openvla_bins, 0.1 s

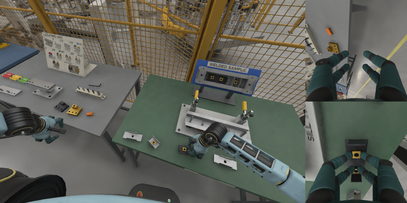R 213 260 644, -16 61 77, -14 76 -63, 16, tips 19 -15 131, 19 17 131, -19 10 129, -19 -10 129. L -456 134 555, -26 34 90, -19 90 -39, 32, tips 19 24 131, 19 -24 131, -19 -24 131, -19 24 131. Base. Camera 1505, 0 -63 -77

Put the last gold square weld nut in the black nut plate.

128 128 128 128 128 128 44 128 126 128 128 129 128 128 131 128 128 125 128 128 128 128 128 128 128 73 128 128 128 128 128 128 128 128 128 128 128 128 128 128 128
